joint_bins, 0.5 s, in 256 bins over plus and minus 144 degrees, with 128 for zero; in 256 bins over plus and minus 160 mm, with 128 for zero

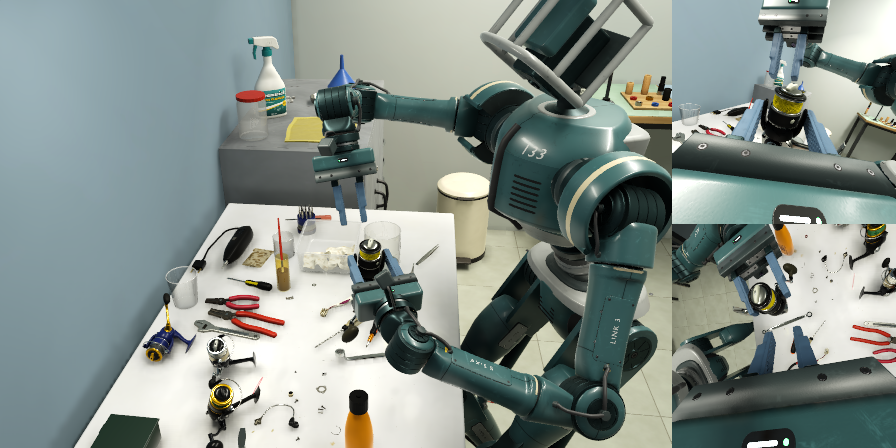R joints 95 27 -74 96 -73 84 -2, 438 0 1062, -5 42 -90, 96 -24 -16, 26. L joints 18 28 -15 104 -55 65 -67, 427 72 1010, 2 -99 17, -100 -1 3, 56. Torso joints 355. Base. Camera 691 967 1609, -19 -85 -49, -97 23 -2

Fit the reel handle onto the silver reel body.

139 108 121 111 128 142 143 61 136 131 124 125 127 135 133 108 128 128 128 128
